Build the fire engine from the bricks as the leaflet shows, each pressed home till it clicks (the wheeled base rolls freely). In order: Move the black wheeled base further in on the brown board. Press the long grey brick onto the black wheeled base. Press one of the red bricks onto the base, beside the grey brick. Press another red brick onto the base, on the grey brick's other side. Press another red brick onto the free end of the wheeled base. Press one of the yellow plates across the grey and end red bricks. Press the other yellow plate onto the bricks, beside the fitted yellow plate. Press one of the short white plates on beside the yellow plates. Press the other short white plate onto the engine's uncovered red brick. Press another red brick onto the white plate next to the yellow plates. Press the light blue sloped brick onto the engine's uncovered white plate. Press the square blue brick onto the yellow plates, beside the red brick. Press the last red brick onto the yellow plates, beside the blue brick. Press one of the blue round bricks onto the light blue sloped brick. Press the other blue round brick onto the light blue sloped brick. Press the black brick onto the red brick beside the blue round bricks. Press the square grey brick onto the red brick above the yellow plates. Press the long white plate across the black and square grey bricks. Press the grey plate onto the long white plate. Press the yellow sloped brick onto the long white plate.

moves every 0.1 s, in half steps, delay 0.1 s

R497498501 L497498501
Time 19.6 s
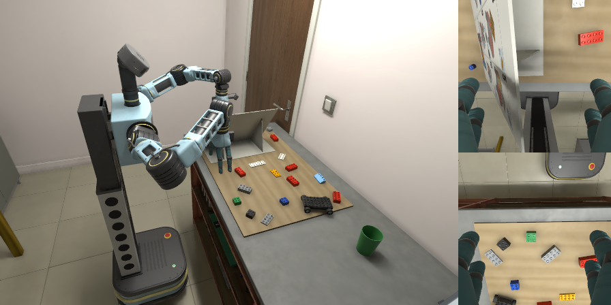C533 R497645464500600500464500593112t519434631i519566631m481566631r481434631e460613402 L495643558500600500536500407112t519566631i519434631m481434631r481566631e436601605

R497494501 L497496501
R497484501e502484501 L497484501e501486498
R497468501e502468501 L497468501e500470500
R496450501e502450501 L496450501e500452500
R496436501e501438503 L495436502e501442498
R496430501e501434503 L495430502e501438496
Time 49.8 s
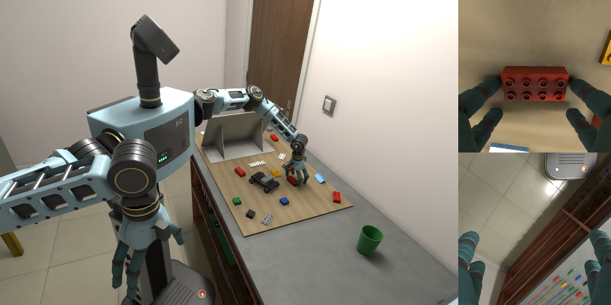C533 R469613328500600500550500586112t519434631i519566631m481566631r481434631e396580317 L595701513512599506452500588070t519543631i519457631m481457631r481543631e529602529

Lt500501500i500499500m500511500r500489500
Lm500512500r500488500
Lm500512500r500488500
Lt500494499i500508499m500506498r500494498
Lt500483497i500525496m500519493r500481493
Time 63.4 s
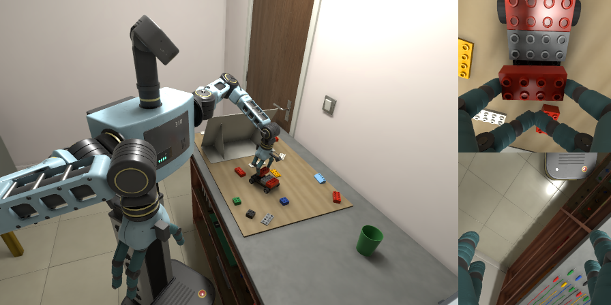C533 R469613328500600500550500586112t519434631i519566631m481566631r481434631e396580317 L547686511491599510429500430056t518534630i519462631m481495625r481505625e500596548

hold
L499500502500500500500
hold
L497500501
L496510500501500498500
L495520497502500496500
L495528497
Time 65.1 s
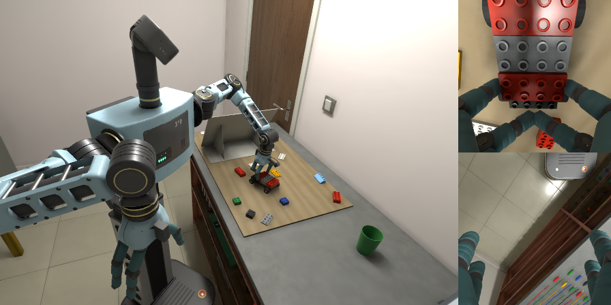C533 R468613327500600500550500586112t519434631i519566631m481566631r481434631e396580317 L547693510492599510428502431056t518534630i519462631m481495625r481505625e504596547

hold
L500514504
L497506505
L498500504
L498498504
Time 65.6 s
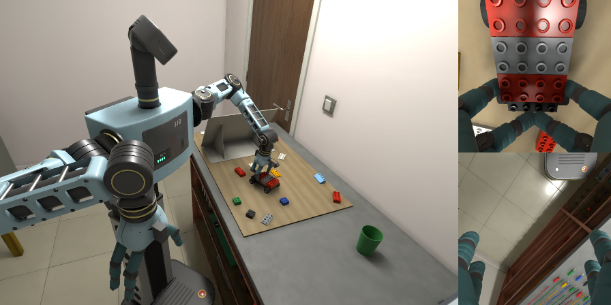C533 R468613327500600500550500586112t519434631i519566631m481566631r481434631e396580317 L547694510493599510428502431056t518534630i519461631m481495625r481505625e504596547

L498496504
hold
L497498501
hold
hold
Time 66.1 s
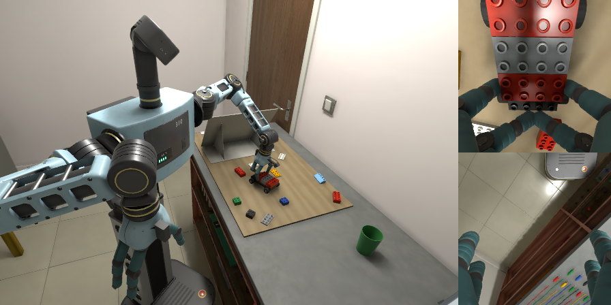C533 R469613328500600500550500586112t519434631i519566631m481566631r481434631e396580317 L547694510492599510428502431056t518534630i519461631m481495625r481505625e504596547

Lt500476494i500538489m500513492r500487492
L498496499t500492499i500513499m500505498r500495498
L498494499t500501500i500499500m500499500r500501500
L499490502t500503500i500497500m500497500r500503500
L497480501t500505500i500496500m500495500r500505500
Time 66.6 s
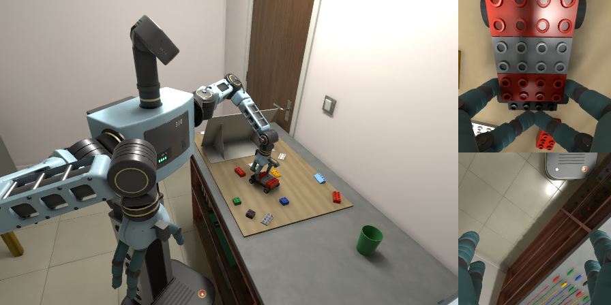C533 R469613328500600500550500586112t519434631i519566631m481566631r481434631e396580317 L546694510492599510428502431059t518535630i519460631m481494625r481506625e504596547

L495470502500496500500t500517500i500484499m500469505r500531505
L480472508501480503500t500521500i500480499m500461506r500539506e473498509
L462480519503458508500t500512501i500487500m500464505r500536505e466498510
L441488531505428513500t500502500i500498500m500477501r500523501e457498515
L423492540507404519500t500496501i500506501e447496517
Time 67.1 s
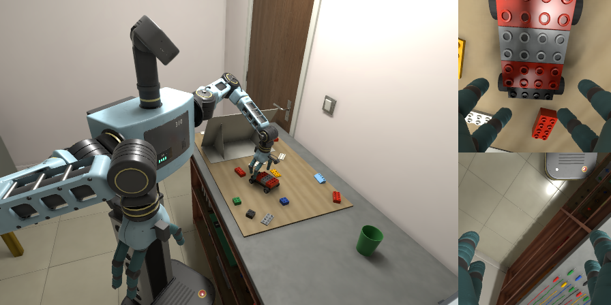C533 R469613328500600500550500586112t519434631i519566631m481566631r481434631e396580317 L545690511491599510431501427092t518553630i519445631m481466631r481534631e500595548

L411496546507388521500i500507500e437494516
L409500547505380522500m500497500r500503500e426494515
L414506545502378523500e425498513
L425514540498380523500e431500509
L442524532497394521500e451502505
